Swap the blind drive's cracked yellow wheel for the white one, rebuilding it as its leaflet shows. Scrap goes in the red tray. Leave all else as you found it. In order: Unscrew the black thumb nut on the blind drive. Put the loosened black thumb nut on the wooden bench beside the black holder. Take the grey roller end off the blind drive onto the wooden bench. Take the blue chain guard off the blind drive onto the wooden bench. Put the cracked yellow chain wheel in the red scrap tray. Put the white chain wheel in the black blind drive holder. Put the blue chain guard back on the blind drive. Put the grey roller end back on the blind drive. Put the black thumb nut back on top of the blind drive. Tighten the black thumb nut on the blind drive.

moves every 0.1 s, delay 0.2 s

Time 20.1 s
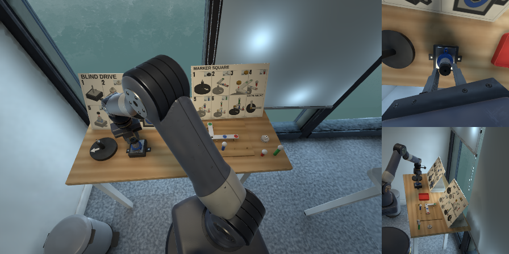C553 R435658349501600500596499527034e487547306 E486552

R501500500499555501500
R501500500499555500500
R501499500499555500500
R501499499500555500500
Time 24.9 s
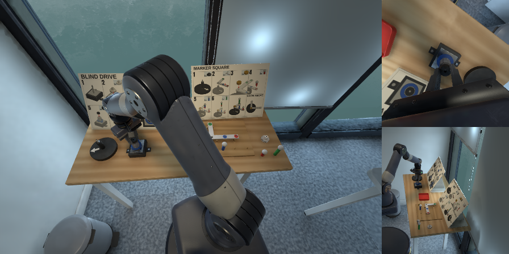C553 R435659348499600500455499411025e487547306 E486552

R502497500501445499500
R502497500501445500500
R502497500502446500500
R502497500502445500500
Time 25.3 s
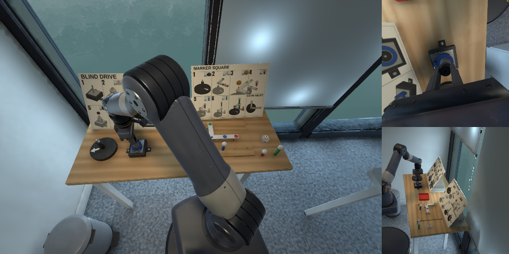C553 R435659348500600499536499407025e487547306 E486552

R502497500502445500500
R502497500502445500500
R502497500502445500500
R502497500501444499500
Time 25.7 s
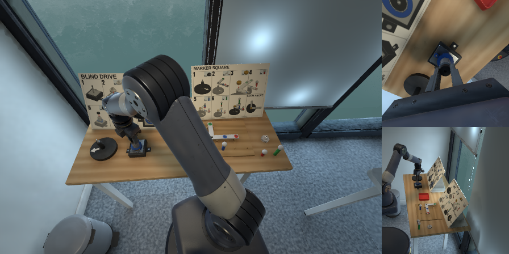C553 R435659348500600499593500464025e487547306 E486552

R502497500501449499500
R502497500501457500500
R501497500501470500500
R501497500501486500500
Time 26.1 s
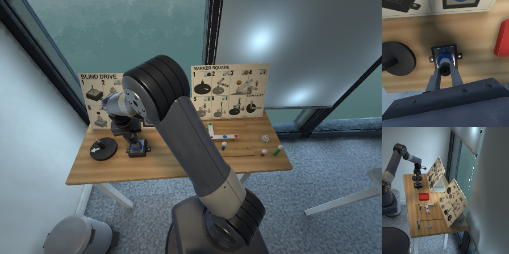C553 R435659348500600500591500541025e487547306 E486552

hold
R501497500501499500500
hold
hold
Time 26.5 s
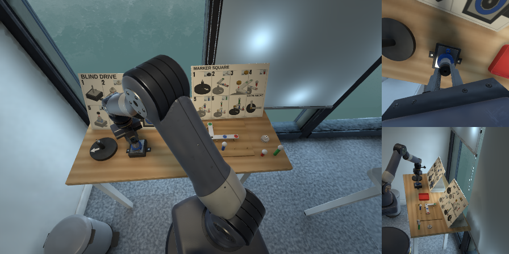C553 R435659348500600500581500558025e487547306 E486552

R501499499500500500500
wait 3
R501499499500500500514
R501499499500500500509
hold
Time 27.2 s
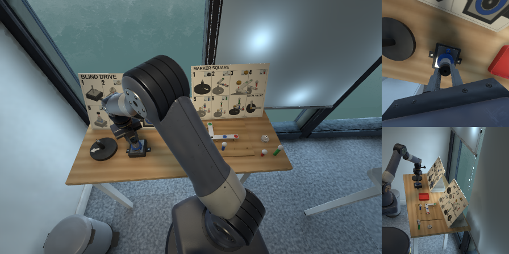C553 R435659348501600500581500559026e487547306 E486552

hold
R501499500500503500500
R502498500501515500500
R502497501500529501500
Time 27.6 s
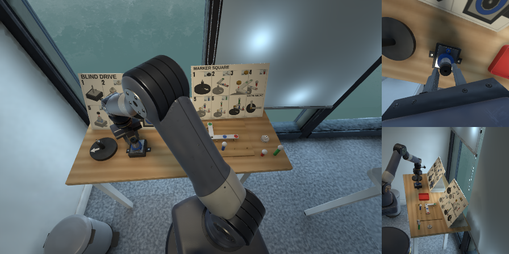C553 R435659348501600500581500558034e487547306 E486552

R501498500500543501500
R501499500500551500500
R501500499499554500500
R501499500499555501500
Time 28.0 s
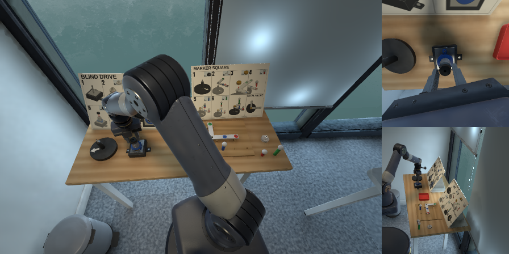C553 R435658348500600500599500512034e487547305 E486552

R501499500500555501500
R501499499500555500500
R501500499499555500500
R501500500499555501500
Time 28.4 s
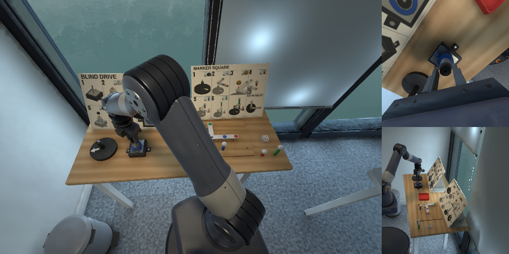C553 R435658348500600500576500435034e487547306 E486552

R501499500500556501500
R501499499500555501500
R501499499499555501500
R501499500499555501500
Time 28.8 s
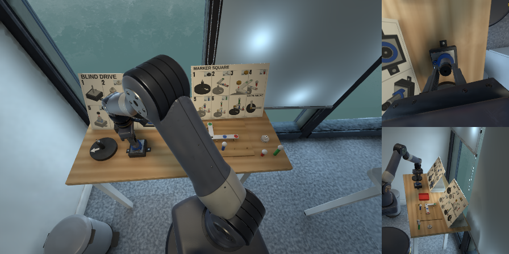C553 R435658348500600500502500400034e487547305 E486552

R501499500499555500500
R501500500499555500500
R501500500499555501500
R502499500500555501500
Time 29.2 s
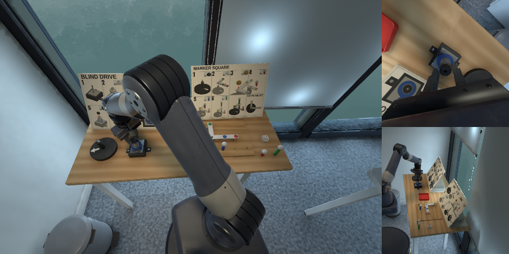C553 R435658348500600500427500431034e487547306 E486552

R502499499500555500500
R501499499499555500500
R501499500499555501500
R501500500500555501500
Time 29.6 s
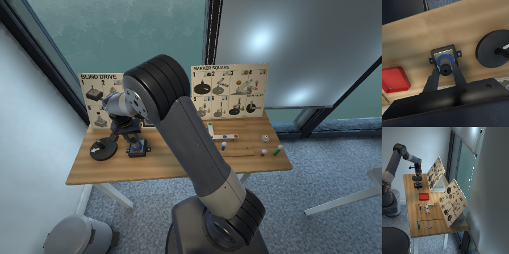C553 R435659348500600500400500507034e487547306 E486552

R501500500500555501500
R501499499499555501500
R501499499499555501500
R501499500500552500500
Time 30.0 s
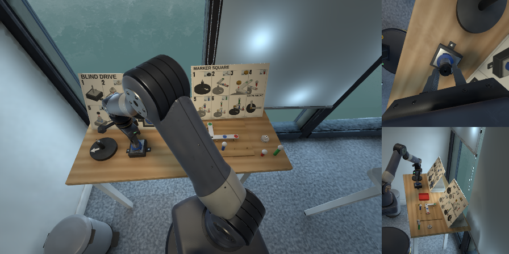C553 R435659349500600500439500579034e487547306 E486552

R501500500500544500500
R501499500500533500500
R501499499500518500500
R501499499
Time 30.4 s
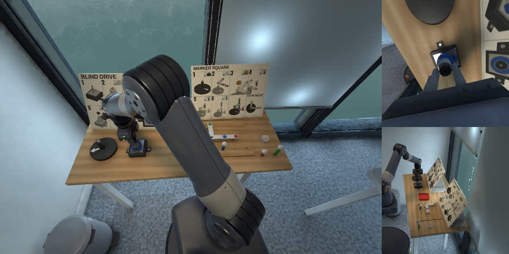C553 R435659348500600500506500600034e487547306 E486552

hold
R501499500500500501487
hold
R501499500500500500500
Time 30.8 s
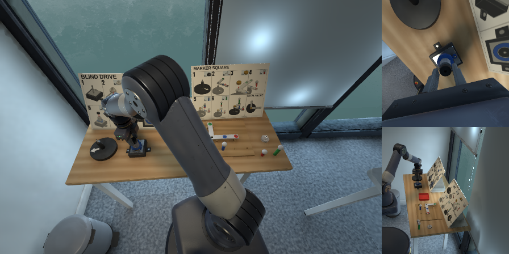C553 R435659348500600501516499599034e487547306 E486552

hold
R501499500500497500500
R501499500500485500495
R501499500500471500500
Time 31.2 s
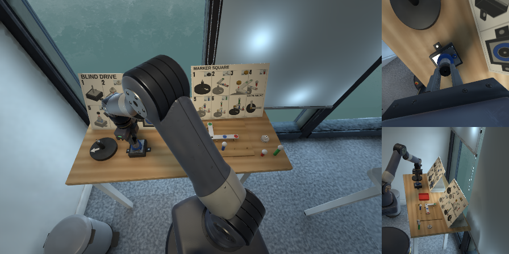C553 R435659348500600500516500599025e487547306 E486552

R501499500501458500500
R501499500501449500500
R501499500501446499500
R501499500501444499500
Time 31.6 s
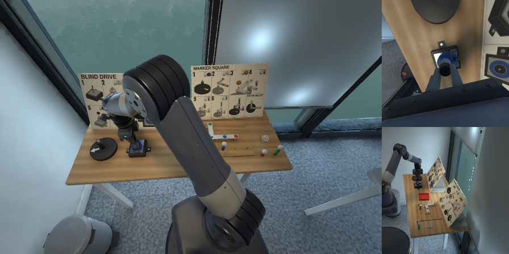C553 R435659348500600500467500594025e487547306 E486552

R501499500501445500500
R501499500501446500500
R501498500501445500500
R501498500501445500500
